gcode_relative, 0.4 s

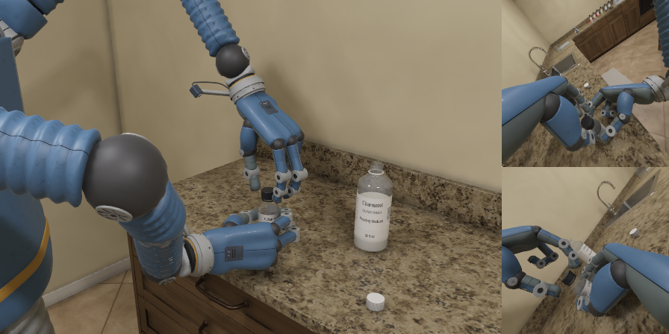R 667 208 85, 32 94 -14, 95 -32 0, 44, tips 27 38 198, 42 108 200, 11 108 199, -19 69 90. L 668 217 165, 0 0 -100, -71 71 0, 57, tips 30 -34 198, 42 -116 200, 10 -117 199, -19 -67 97. Camera 629 -887 649, 0 93 -37, 100 0 -2

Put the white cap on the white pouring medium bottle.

T1 G91 G1 X0.0 Y0.0 Z0.0 A0.0 B0.0 C0.0 S29.3
T2 G91 G1 X-0.9 Y0.3 Z34.1 A0.0 B0.0 C0.0 S65.6
T2 M100 (thumb) -1.6 -0.3 0.1
T2 M100 (ring) 0.1 2.1 7.2
